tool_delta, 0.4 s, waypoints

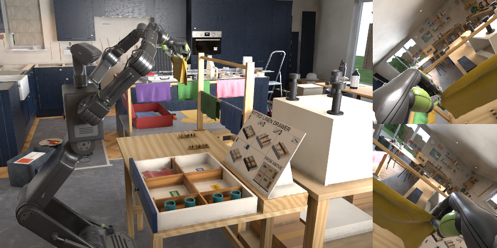R -10 151 1718, 36 93 12, 88 -37 29, 0, tips 14 46 121, 18 56 126, 2 51 123, -10 43 56, -22 42 50. L -85 151 1951, 36 93 12, -88 38 -29, 0, tips 18 -43 123, 23 -54 126, 5 -45 122, -10 -43 56, -22 -42 51. Base. Camera 717, 0 28 96, 100 0 0

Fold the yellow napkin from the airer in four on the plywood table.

R497471537506500500500t505522488i501480491m503490494r500500500l501500500 L503530537494500500500t502470484i496520491m500508494r500501500l501501500
